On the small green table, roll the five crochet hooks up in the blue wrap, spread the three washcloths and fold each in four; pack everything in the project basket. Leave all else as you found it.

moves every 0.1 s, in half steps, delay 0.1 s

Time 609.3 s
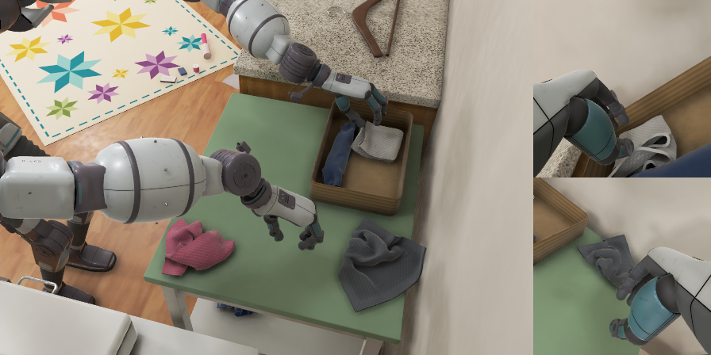C550 R513741409499600500599501485034t521531653i530585654m506585654e389646368 L569747513549586487417550523026t522465653i530419655m506418655e444695609

L474470502t500501500i500499500m500499500
L472462503t500504500i500496500m500496500
L467460502t500501500i500499500m500499500
L467460502t500504500i500496500m500496500e493474524
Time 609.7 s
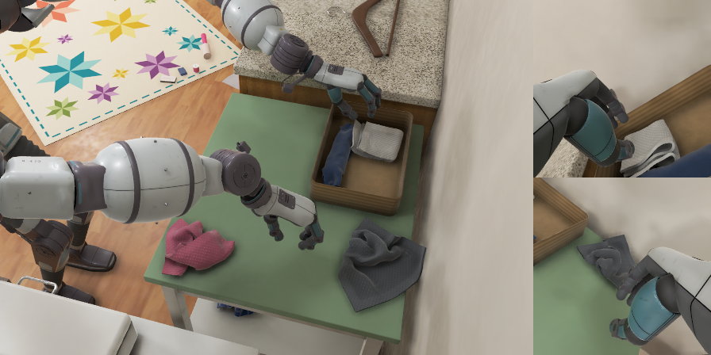C550 R513741409499600500599501485034t521531653i530585654m506585654e389646368 L563740513549586487417551523032t521468653i530415655m506415655e442692614

L470460498t500506500i499494500m500494500
L475466495t500510500i499491500m500491500
L480476497t500509500i500492500m500491500
L489486497
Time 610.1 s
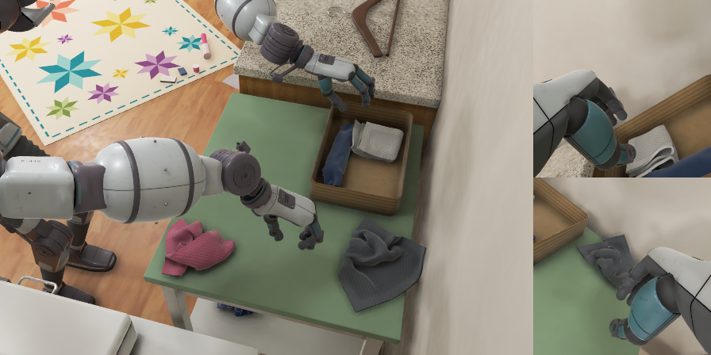C550 R513741409499600500599501485034t521531653i530585654m506585654e389646368 L557733513549586487417550523048t521476653i530408655m506408655e441688619

hold
hold
hold
R496500497499500498500t500498500i500503500m500502500 L494500497t500496500i500503500m500502500
R491498496t500494500i500506500m500506500 L484500491500502500500t500494500i500506500m500506500
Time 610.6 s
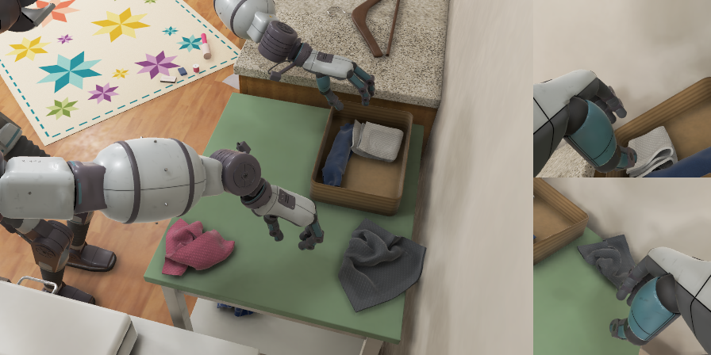C550 R513741409499600500599501485034t521531653i530585654m506585654e389646368 L556731513549586487417550523055t521480653i530404655m506403655e440687619

R482496492501502497500t500495500 L469502480500506500500
R473496487500502496500 L455502472500508500500t501500500i500501500m500501500
R466496482499502494500 L443502465500508500500t501495499i500504499m500502499e497496506
R463494481499502494500 L436500461498508501500t500499500i500501500m500502500e494498510
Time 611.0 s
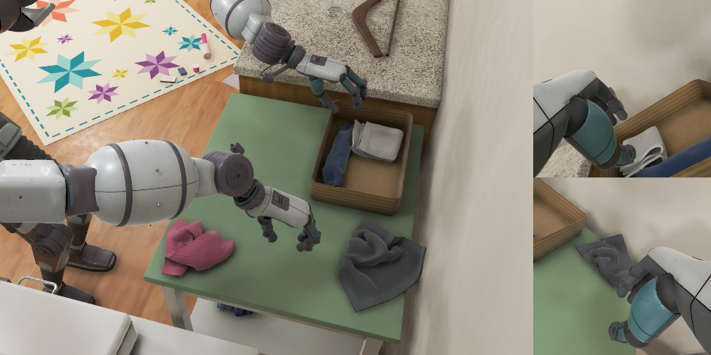C550 R509741407502600500599498484044t521526653i530590654m506591654e385645365 L550732509548586485418550526045t521475653i530410655m506408655e440688621

R461492482499504494500e457514466 L433500459499510503500t500497500i500503500m500502500e495502507
R462494484499504494500e453528464 L433504459501510502500t500493499i500506499m500503499e496506505
R463496481499504494500e454524465 L435504458500510500500t500501500i500499500m500501500e498504501
R462496479500502496500 L435504458500510500500
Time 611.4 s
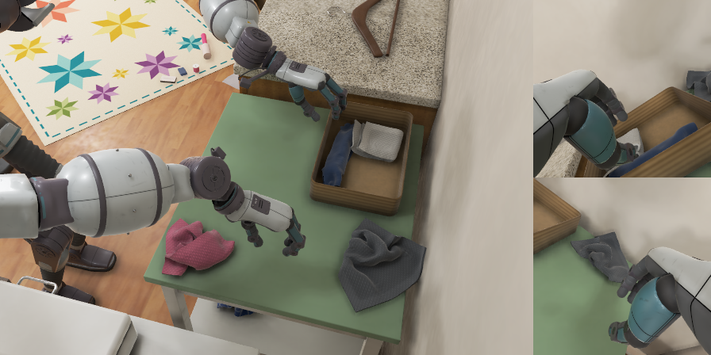C550 R501739404507600499598493482045t521526653i530591654m506591654e376648357 L536732500547587482419550531038t522471653i530414654m506411654e439688622

R463494481499502494500 L435502458499510503500
R461492482497502495500 L435502455499510503500i500499500
R461494482497504495500 L440504451500510500500e507508487
R463494481499504494500 L442508447500510500500e510508481
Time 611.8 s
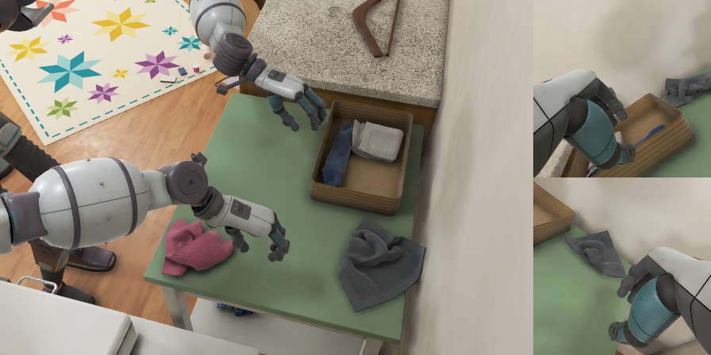C550 R493738399512599497597488480045t521526653i530591654m506591654e366650352 L522732491545587478421550537042t522473653i530411655m506411654e438690621

R461498482500502496500 L446510445500510500500e512510476
R464496483500502496500 L449508446499508498500e512510476
R476498490e469522485 L468504465500506500500e508506485
Re484538488 L489502488
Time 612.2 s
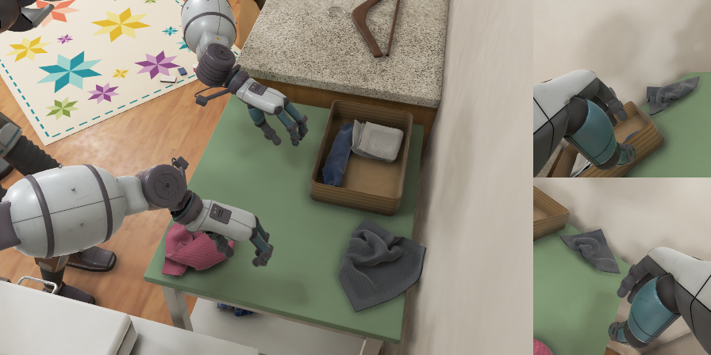C550 R486737396516599496596484478045t521526653i530591654m506591654e357652347 L511734479544586475425551542042t522473653i530411655m506411654e441692617

R501502502500500500500e492542493 Le500500500
Re492542493
R501502502e495542496
Re490542494
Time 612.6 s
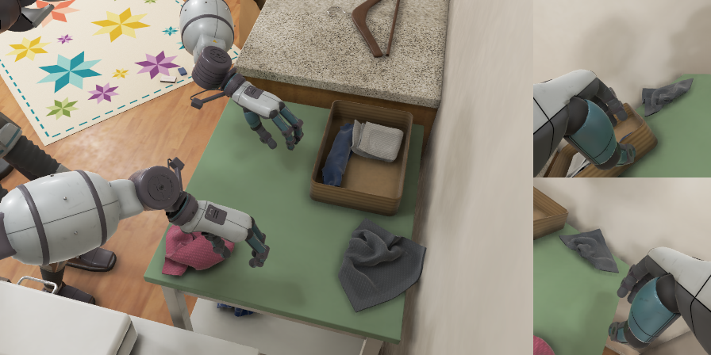C550 R485737395516599496596483478045t521526653i530591654m506591654e354661345 L509735478544586475425550543042t522473653i530411655m506411654e441693616

Re494540497
Re491540496
Re495542498
Re496540500
